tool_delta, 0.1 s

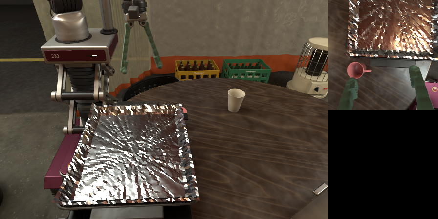R -69 293 643, 8 98 -16, -96 3 -29, 96. Camera 540, 0 57 82, 100 0 0

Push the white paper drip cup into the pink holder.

R491448513501504495500
